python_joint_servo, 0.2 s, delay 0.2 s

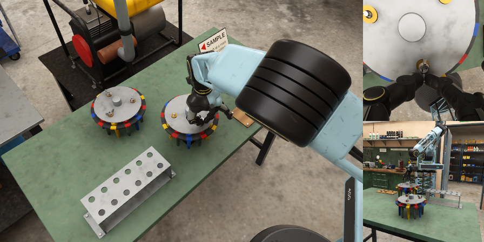R joints -17 50 -51 108 46 48 76, 642 -238 185, -5 -6 -100, -68 -73 8, 0, tips 0 -12 176, 30 97 176, 0 10 178, -30 96 176. Torso joints 648. Base. Camera 499 382 1036, 21 -56 -80, -94 -35 0
arm.servo_j([-0.294, 0.867, -0.893, 1.878, 0.797, 0.840, 1.322])
arm.gripper.move(0.000)
arm.move_thumb(0.000, -0.012, 0.176)
arm.move_index(0.030, 0.097, 0.176)
arm.move_middle(0.000, 0.010, 0.178)
arm.move_ring(-0.030, 0.096, 0.176)
torso.move(0.648)
base.move(0.000, 0.000, 0.000)

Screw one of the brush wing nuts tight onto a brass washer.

arm.servo_j([-0.284, 0.875, -0.893, 1.848, 0.791, 0.858, 1.330])
arm.gripper.move(0.001)
arm.move_thumb(0.000, -0.013, 0.176)
arm.move_index(0.030, 0.096, 0.176)
arm.move_middle(0.000, 0.011, 0.178)
arm.move_ring(-0.030, 0.097, 0.176)
